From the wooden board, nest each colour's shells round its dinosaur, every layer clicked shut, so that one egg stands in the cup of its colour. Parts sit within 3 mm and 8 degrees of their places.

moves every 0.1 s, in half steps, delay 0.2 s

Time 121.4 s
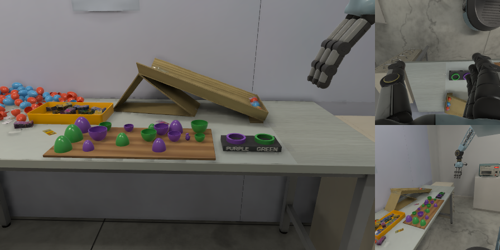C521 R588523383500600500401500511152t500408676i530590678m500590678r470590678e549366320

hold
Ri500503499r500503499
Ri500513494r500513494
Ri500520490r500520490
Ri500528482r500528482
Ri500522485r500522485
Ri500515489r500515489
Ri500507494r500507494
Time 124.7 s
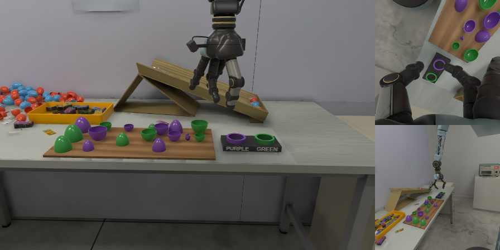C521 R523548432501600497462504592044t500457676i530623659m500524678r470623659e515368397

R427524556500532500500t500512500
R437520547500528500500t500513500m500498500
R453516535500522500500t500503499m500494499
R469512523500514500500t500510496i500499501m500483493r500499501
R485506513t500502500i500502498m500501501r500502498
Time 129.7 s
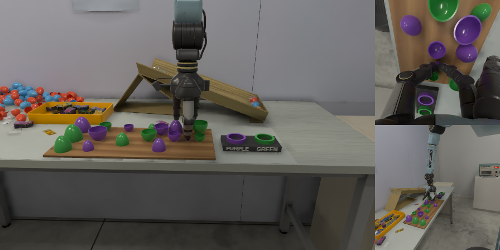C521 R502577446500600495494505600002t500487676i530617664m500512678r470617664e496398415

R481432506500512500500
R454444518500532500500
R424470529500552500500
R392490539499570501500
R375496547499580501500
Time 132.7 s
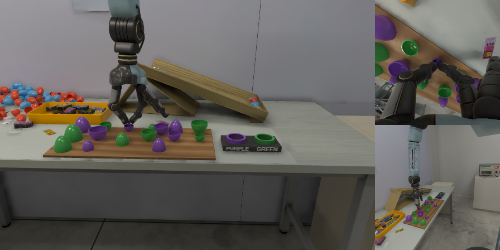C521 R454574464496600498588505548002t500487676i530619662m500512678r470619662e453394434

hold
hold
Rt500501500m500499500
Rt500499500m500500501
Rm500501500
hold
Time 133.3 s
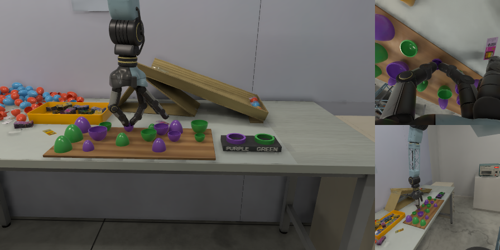C521 R454575464496600498588505548002t500487676i530619662m500512678r470619662e453395434

Rt500499500m500502500
Rt500499500
Rt500498500m500502500
hold
hold
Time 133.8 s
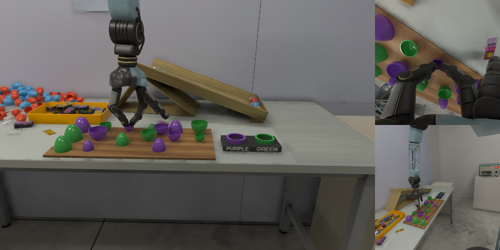C521 R453575464496600498588505548004t500486676i530619662m500513678r470619662e453395434

Ri500502498m500500499r500502499
Ri500503497m500499500r500503497
Ri500504496r500504496
Ri500504497r500504496
Rr500505496
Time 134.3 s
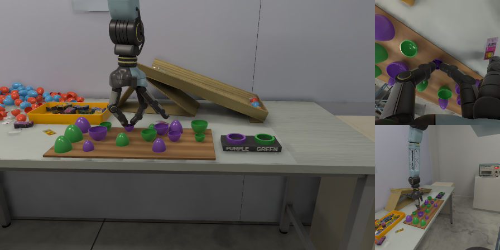C521 R454575464496600498588505548007t500484676i530620661m500514678r470621661e453395434

Ri500502499
Rr500505496
hold
R500498500500502500500t500499500i500501499m500502500
R500488497t500495500m500505500
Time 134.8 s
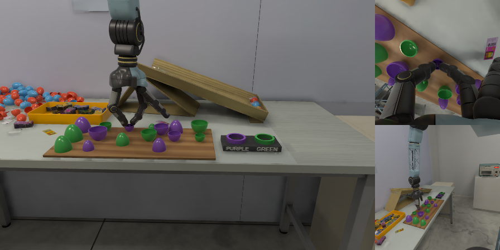C521 R454575464496600498588505548006t500484676i530624657m500514678r470624658e453395434

R497472494500504500500t500492500m500508500r500502498
R488448481500516500500t500489500m500511500
R473434462500532500500t500488500m500511500
R456446434500556497500
R439472409500574497500
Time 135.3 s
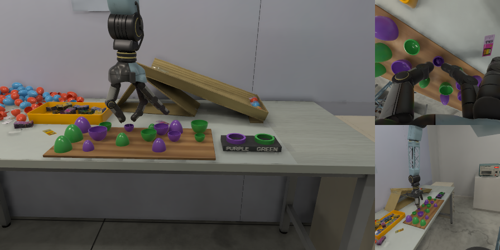C521 R453570462496600498590505544020t500478676i530623659m500521678r470623659e453389434

R430492393499588496500
R431500392499590496500
R438510399497582497500e474508504
R444520415499568499500e494522503
R463520444499544499500e501526501
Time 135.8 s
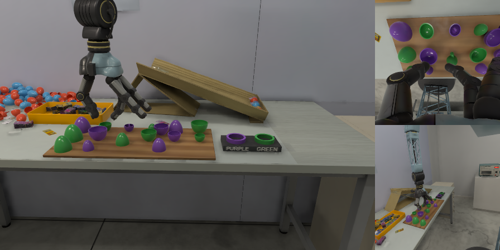C521 R439563441498600501598502481036t500469676i530623658m500528678r470623659e444378435

R482516471499524499500e506520500
R493508490500510500500e496510501
R496506496e496504501
hold
hold
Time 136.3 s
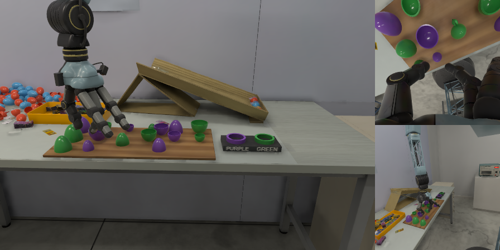C521 R431567428500600500585500447036t500469676i530623658m500528678r470623659e443383436

hold
R500510503
R500520503
R499534501
R500542500
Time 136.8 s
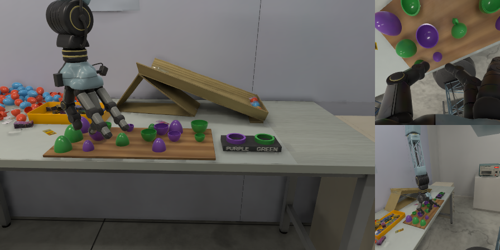C521 R430567428500600501585500447036t500469676i530623658m500528678r470623659e443383436

R499546499
R500538500500500500500t500502500m500498500r500502498
R500526500t500506500m500495500
R500516500t500509500m500491500
R500508500500500500500t500511500m500489500
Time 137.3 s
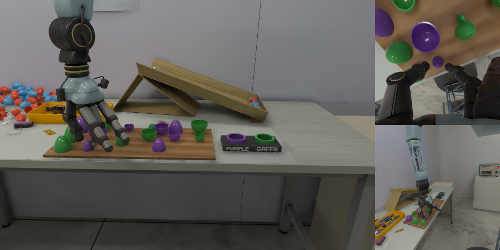C521 R430577428500600500585500447036t500469676i530623658m500528678r470623659e443393436

Rt500503499i500501499m500496499r500502498
Rt500503498i500497502m500494497r500498501
Ri500495504m500494497r500496503
Rt500506499i500494505m500492498r500495504
hold
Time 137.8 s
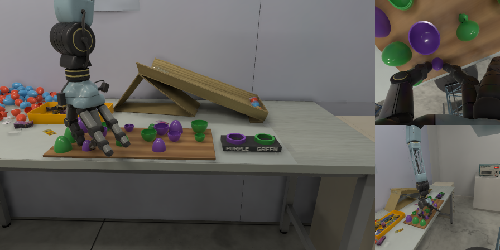C521 R430579428500600500585500448023t500475676i530622660m500522678r470621661e442395436

Rt500506499i500499500r500500499
R500496500t500509497m500488496r500501499
R500486500t500512496i500499500m500482494r500501500
R505464506500494500500t500513496i500499500m500481493r500501500
R512436516500484500500i500501500r500499500
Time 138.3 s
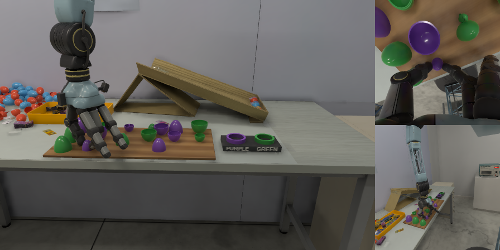C521 R430579428500600500585500448021t500476676i530611668m500521678r470611668e442395436

R525426534500466500500t500512496i500502499r500497502
R540432553500448500500i500502498
R554454568499432499500
R560476578499422499500i500498501
R561492582499418499500i500494503
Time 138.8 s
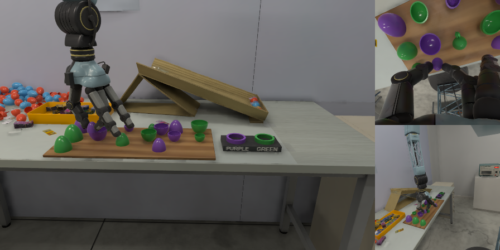C521 R435565434500600501594500467019t500478676i530608670m500520678r470606672e442381436

R563498584499418499500
R559500576500426500500i500494503
R551500565500436500500i500494503r500502499
R536500546500454500500
R520498528501474499500i500495502
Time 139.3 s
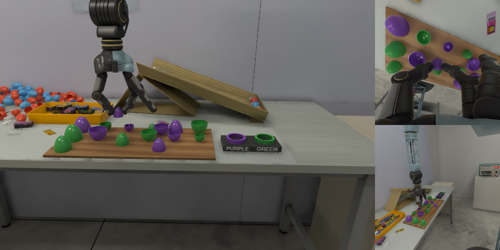C521 R449562454500600499594500534019t500478676i530602673m500520678r470606672e446379435

R508500512501490499500
Ri500497501
R500500500
R500500500501500501500
hold
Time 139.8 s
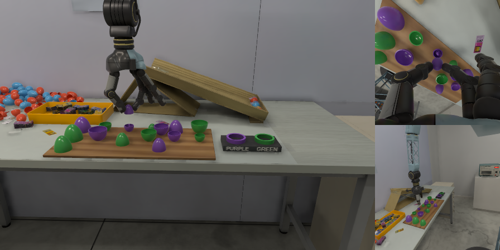C521 R455562461501600500584500555019t500478676i530595676m500520678r470608671e450381435

hold
hold
R496506504
R492512510
R492522512
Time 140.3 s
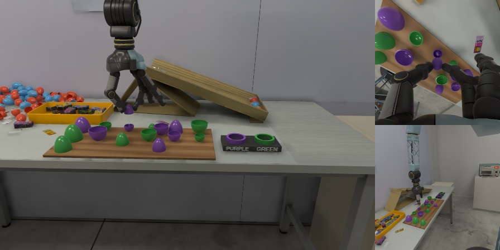C521 R455562461500600500584500555019t500478676i530595676m500520678r470608671e451381434

R494528511
R497532506
R497532503
R499530499
R500524500
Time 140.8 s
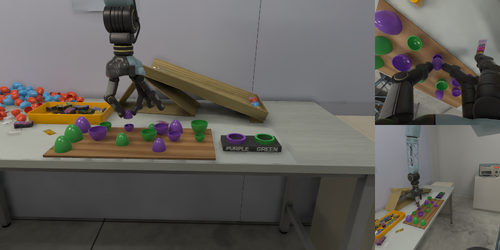C521 R453568464500600500584500555019t500478676i530595676m500520678r470608671e449387435

R500520500
R500518500
R500514500
R500514500
R500518500
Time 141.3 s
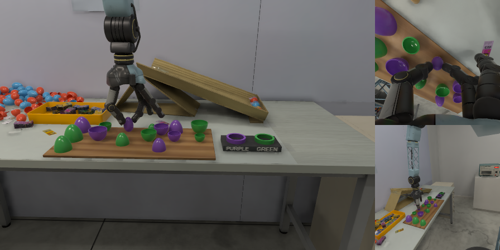C521 R453574464500600500584500555020t500478676i530595676m500521678r470608671e449393435

R500518497
R500518497
hold
hold
R501504499
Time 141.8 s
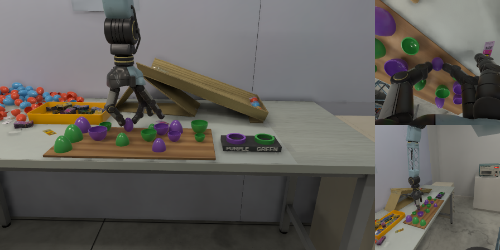C521 R453575464500600500584500555021t500477676i530595676m500521678r470608671e449394435

R504488496499502499500t500511497m500484495
R520460490499510499500t500510497m500486495
R541434479500520500500t500509498m500487496
R574434465500536500500t500508497m500488496
R599460448500550500500
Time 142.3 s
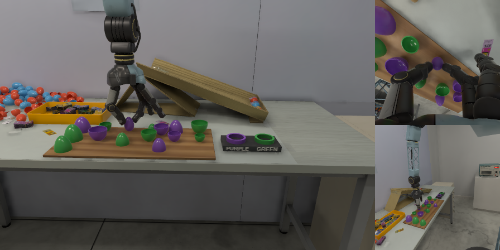C521 R454572463500600500585500553020t500477676i530595676m500521678r470608671e449391435

R616484440499560501500t500507497
R622494438499562501500t500507498
R612498444500556500500m500489497
R591500452500546500500
R557500470500530500500
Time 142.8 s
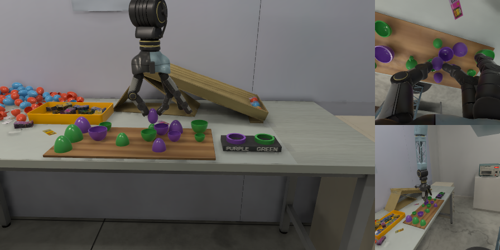C521 R478562451500600500599500513021t500477676i530595676m500521678r470608671e469380429

R532500484500516500500m500489496
R510500496
R504500499
hold
hold
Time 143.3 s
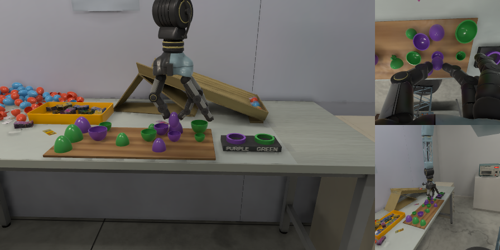C521 R492562444500600500599500489021t500477676i530595676m500521678r470608671e480380424

hold
R500510500
R500520500500502500500
R499534499
R499540499
R500540500
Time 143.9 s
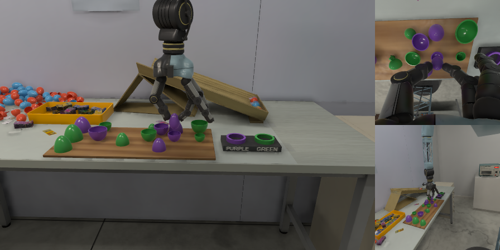C521 R492564444500600500599500489021t500477676i530595676m500521678r470608671e480382425

R500534500
R500524500
R499516499
hold
hold
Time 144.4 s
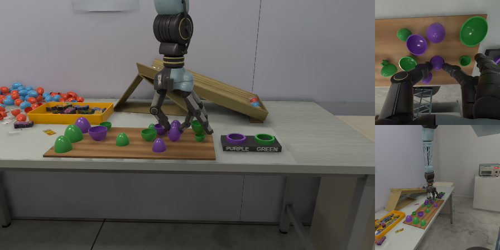C521 R492573444500600500599500488021t500477676i530595676m500521678r470608671e480390425

Rt500505498m500492497
R500500500t500502499m500497499
Rt500499500m500501500
hold
R500498500t500499500m500501500
R500496500t500499500
R500488500t500496500m500503500
R496476496t500498500i500502499m500501500r500501499
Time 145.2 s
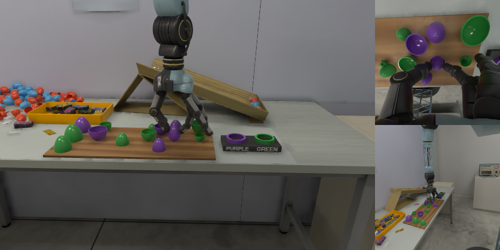C521 R492573444500600500599500488024t500475676i530595676m500523678r470608671e480391425

R484458479t500495500i500510495m500504500r500506496
R471448459t500493500i500519489m500506500r500509493
R459460440t500492500i500520488m500507500r500510492
R454484431i500518488r500509493
R463506444i500511492r500509492
